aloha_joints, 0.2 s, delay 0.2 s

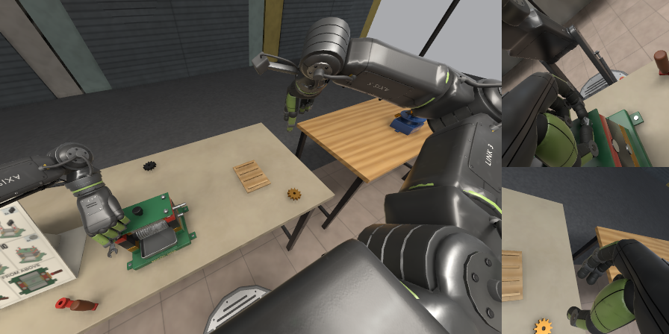R joints 118 71 -91 125 -106 103 -97, 414 -336 1156, 1 1 -100, 82 -57 1, 38, tips 15 21 124, 23 74 125, 6 73 125, -10 40 66, -21 39 59. L joints 98 33 -114 79 -53 98 45, 429 206 954, 0 0 -100, 100 8 0, 1, tips 18 -35 106, 19 -58 108, 6 -44 66, -10 -40 59, -21 -41 53. Torso joints 451. Base. Head -28 47. Camera 94 -39 1420, 60 -32 -73, -47 -88 0
[1.702, 0.580, -1.988, 1.385, -0.924, 1.704, 0.791, 0.01, 0.018, -0.035, 0.106, 0.019, -0.058, 0.108, 0.006, -0.044, 0.066, -0.010, -0.040, 0.059, -0.021, -0.041, 0.053, 2.065, 1.242, -1.592, 2.186, -1.846, 1.794, -1.702, 0.40, 0.015, 0.021, 0.124, 0.023, 0.074, 0.125, 0.006, 0.073, 0.125, -0.010, 0.040, 0.066, -0.021, 0.039, 0.059, 0.451, 0.000, 0.000, 0.000, -0.488, 0.820]

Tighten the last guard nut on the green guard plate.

[1.745, 0.471, -2.026, 1.579, -1.292, 1.835, 0.175, 0.00, 0.019, -0.042, 0.102, 0.020, -0.049, 0.103, 0.006, -0.045, 0.063, -0.011, -0.042, 0.057, -0.021, -0.042, 0.051, 2.061, 1.242, -1.594, 2.187, -1.850, 1.789, -1.699, 0.39, 0.015, 0.021, 0.124, 0.023, 0.074, 0.125, 0.006, 0.074, 0.125, -0.010, 0.040, 0.066, -0.021, 0.040, 0.059, 0.453, 0.000, 0.000, 0.000, -0.488, 0.820]
